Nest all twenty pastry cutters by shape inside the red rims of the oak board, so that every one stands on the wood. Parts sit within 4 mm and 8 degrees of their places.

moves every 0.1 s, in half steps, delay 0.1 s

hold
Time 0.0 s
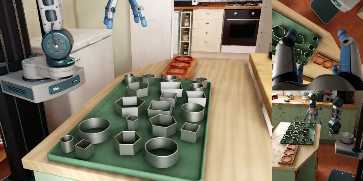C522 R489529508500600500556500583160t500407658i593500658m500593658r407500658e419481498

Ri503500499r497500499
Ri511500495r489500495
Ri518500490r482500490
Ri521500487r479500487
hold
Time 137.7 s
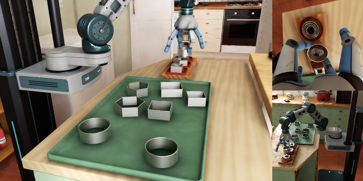C522 R561569561499600500528500404064t500458657i597500656m500541657r402500656e503489526

R508506560
R505506536
R503504519
hold
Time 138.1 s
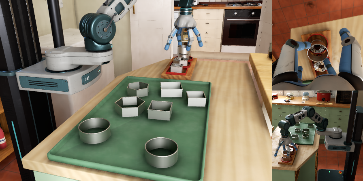C522 R563570573500600500528500404064t500458657i597500656m500541657r402500656e505493532

R500500502
R500500500
hold
hold
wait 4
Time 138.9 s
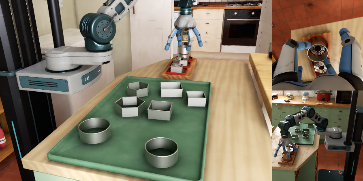C522 R563570574500600500528500404064t500458657i597500656m500541657r402500656e505493532

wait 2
R498510500
R499522498
R499536498
R498542500500500498500
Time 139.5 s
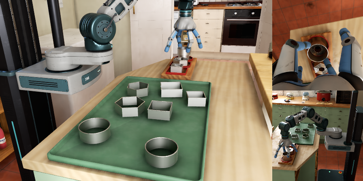C522 R563575573500600500528500404064t500458657i597500656m500541657r402500656e506494532

R498534500
R498522500
R500510500
R500504500
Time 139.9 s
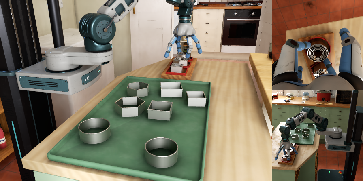C522 R563580573501600500528500404064t500458657i597500656m500541657r402500656e506495533

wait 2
Rt500504499m500494498
Rt500501500m500501500
Rt500498500m500502500
Rt500496500m500503500
hold
Rt500499500i502500499m500503500r498500499
Ri513500493r487500492
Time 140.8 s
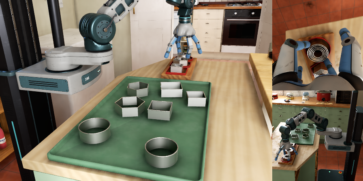C522 R563580573501600500528500404071t500454657i597500656m500545657r402500656e506495533

Rt500500501i515500492r485500491
R500490500t500499500i518500488r485500491
R500472500t500499500i515500489r489500492
R499462489500502500500r490500492
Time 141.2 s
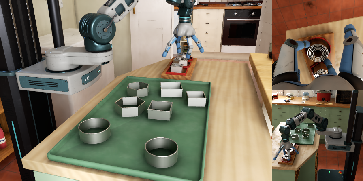C522 R563579573501600500528500404073t500454657i614500646m500546658r386500646e505494532

R498466468500504500500i506500495r491500493
R495476439500506500500i504500497r495500496
R490488409500508502500r497500497
R487496387500508502500
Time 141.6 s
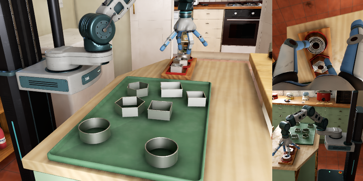C522 R562573564501600500525500403074t500454657i623500639m500546658r377500639e502489524

R488500377500510500500e474476417
R486500375500510500500
R484500374500510502500
R484500374500512502500
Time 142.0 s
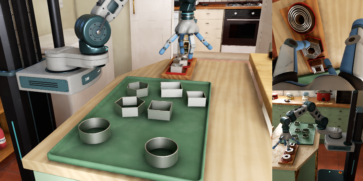C522 R559573538501600500518500402074t500454657i624500638m500546658r376500638e496483507

R487500373500512502500r500500501
R487498373500512502500
R487500373500510502500
R486500375500510500500
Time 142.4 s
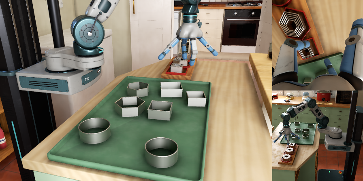C522 R556573511500600500510500400074t500454657i624500638m500546658r376500638e491480492

R487500373500512500500
R486498375498512500500r500500499e478500439
R484500374498510501500
R485500372500510502500
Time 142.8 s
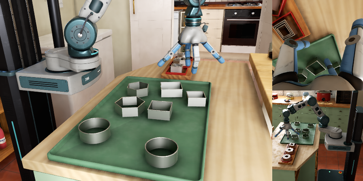C522 R553573485500600500502500400074t500454657i624500638m500546658r376500638e486480479

R489500373500512500500
R489504382500512500500
R487508396500510500500
R490514419498506500500
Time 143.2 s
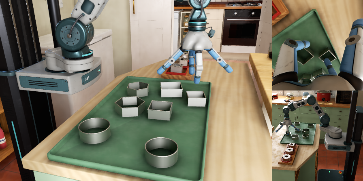C522 R551573458500600501494501400074t500454657i624500638m500546658r376500638e485481468

R494522443498504500500
R498522467
R499518481498502500500
R498510491
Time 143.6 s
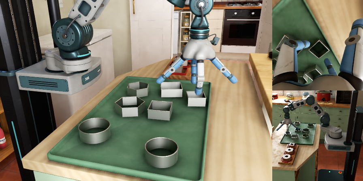C522 R550577447500600500491500400074t500454657i624500638m500546658r376500638e486483464

R499504498
hold
hold
hold
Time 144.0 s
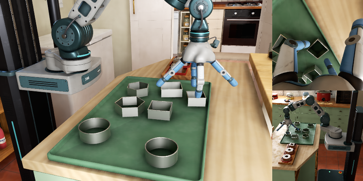C522 R549578447500600500491500400074t500454657i624500638m500546658r376500638e486483464

R502514500502500500500t500502500m500497500
R502528500t500505499i498500502m500492498r502500502
R502530500t500501500i500500499m500497500r500500499
R500522502t500504500i499500501m500493499r501500501
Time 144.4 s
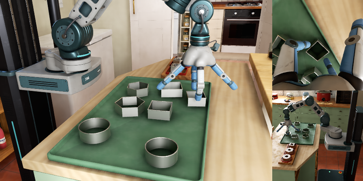C522 R550583447500600500491500400066t500457657i623500639m500541657r377500639e488485463

Rt500500501i501500499m500502501r499500499
R500504500
hold
hold
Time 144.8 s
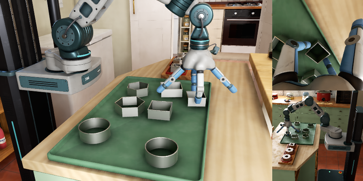C522 R550584447500600500491500400067t500457658i624500638m500543658r376500638e488485463

hold
Rt500506500m500495500
hold
Rt500506500m500495500
Rt500506500m500495500
Rt500503499m500496499
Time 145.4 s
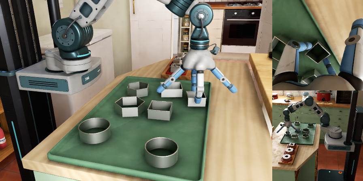C522 R550584447500600500491500400057t500463658i624500638m500539658r376500638e488485463

Rt500505498i498500502m500491497r502500502
Rt500508497i494500505m500486496r506500505
Rt500508497i493500506m500486496r507500506
R500488500t500509497i493500506r507500506
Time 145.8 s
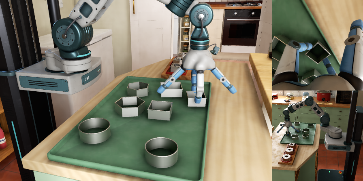C522 R550584447500600500491500400055t500464657i619500642m500538658r381500642e488485463

R500468500i493500505r507500505
R499452504500502500500i493500505r507500505
R499442510t500508498i493500505r507500505
R499444529500502500500i493500505r507500505e480486514
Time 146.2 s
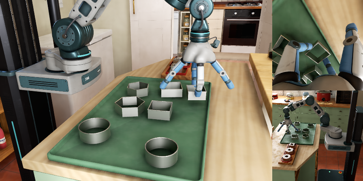C522 R549575448500600500490500401055t500464657i611500649m500538658r389500649e485482465

R499456553500504500500i493500504r507500505
R496474581500506500500i496500502r504500502
R496488606500508502500i498500501r500500499
R495498618500510502500i496500502r497500498
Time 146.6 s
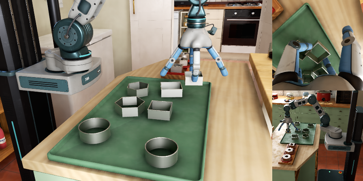C522 R549569464500600500486500401055t500464657i605500652m500538658r394500652e481478472

R494500620500510500500
R494500620502510500500
R494500622502510500500i496500502r498500499
R494500620500510500500
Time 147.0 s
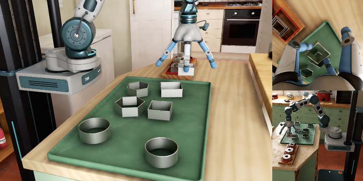C522 R548569490500600500478500402055t500464657i601500654m500538658r392500651e481476483

R494500620500510500500
R494500612500508500500
R495502600502506500500
R496504580502506500500e511508530
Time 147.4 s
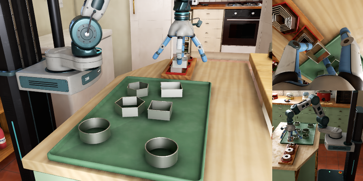C522 R546569513500600500472500404055t500464657i599500655m500538658r391500650e483475493

R498504555
R498504531500502500500
R499504518
R498504508
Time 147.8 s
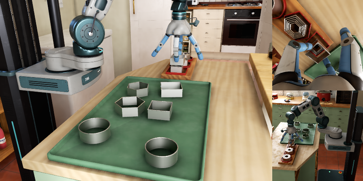C522 R546570522500600500470500405055t500464657i599500655m500538658r391500650e485476497

hold
R500500500
hold
hold
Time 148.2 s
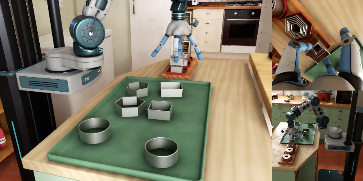C522 R546570522500600500470500405055t500464657i599500655m500538658r391500650e485476497

hold
hold
R500500500500502500500
hold
Ri498500500m500486495
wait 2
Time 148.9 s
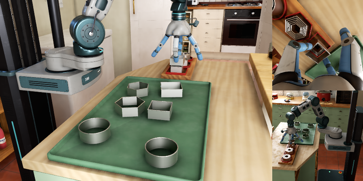C522 R546571522500600500469500405055t500464657i597500656m500538657r391500650e485476497

R500502500
R500506502
R500516502
R500526502
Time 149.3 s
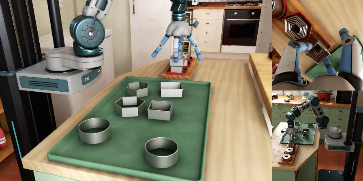C522 R546572523500600500469500405055t500464657i597500656m500538657r391500650e485477498

R500532500
R502536500
R502528500
R500520500
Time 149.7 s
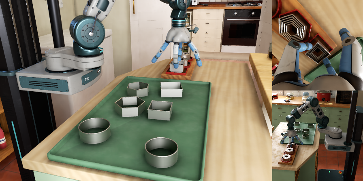C522 R546579523500600500469500405055t500464657i597500656m500538657r391500650e488479499

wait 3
Rt500505499m500492498
Rt500501500m500499500
Rt500498500m500502500
Rt500496500m500504500
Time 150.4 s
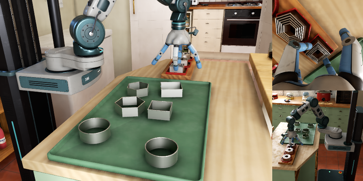C522 R546580523500600500469500405057t500463658i597500656m500539658r391500650e488479499

Rt500490500i506500497m500509500r497500498
Rt500490500i517500491m500509500r493500495
Rt500494500i516500491m500506500
Ri517500489m500502500r494500495
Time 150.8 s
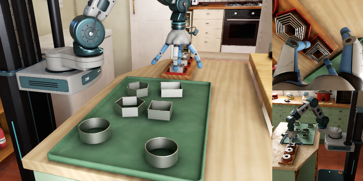C522 R546580523500600500469500405075t500453658i607500651m500547658r387500647e488479499

R500492500i513500490r494500495
R500476500r494500495
R498464491i506500495r494500495
R491466471r495500496
